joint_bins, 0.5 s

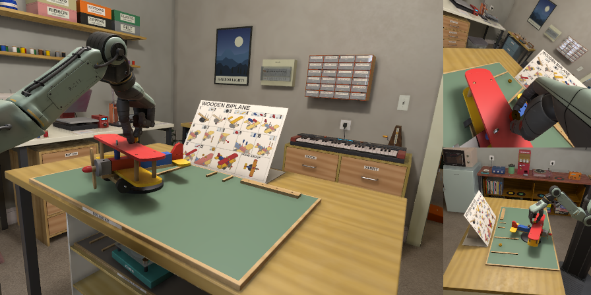R joints 61 0 129 12 -93 -14, 347 -353 171, 1 0 -100, 74 -67 1, 8, tips 15 38 148, 24 76 150, 8 54 85, -14 50 75. Torso joints 755. Base. Camera -495 -254 332, 89 -40 -22, -40 -91 5

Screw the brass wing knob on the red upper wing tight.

128 128 128 128 128 128 32 125 118 130 128 137 130 128 128 128 128 128 128 128 128 128 128
